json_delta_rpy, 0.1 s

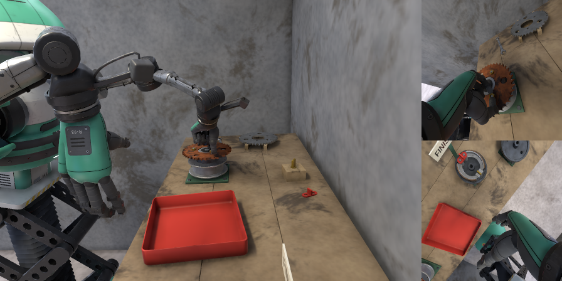R 451 -336 1046, 1 74 -67, -1 -67 -74, 96, tips 15 -12 123, 21 106 124, 4 106 125, -13 107 122, -28 104 102. L 565 95 912, 1 1 -100, 32 -95 0, 2, tips 18 -34 106, 19 -58 108, 7 -45 63, -10 -43 56, -22 -41 51. Base. Camera 654 -775 1249, -10 94 -32, 99 8 -7

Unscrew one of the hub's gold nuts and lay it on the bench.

{"left": {"rotation": {"roll": 0.0, "pitch": 0.0, "yaw": -2.9}, "grip": 0.03, "thumb": {"thumb_x": 0.0, "thumb_y": 1.5, "thumb_z": 0.5}, "index": {"index_x": 0.0, "index_y": -2.0, "index_z": 1.0}, "ring": {"ring_x": 0.1, "ring_y": 1.2, "ring_z": 0.2}}}
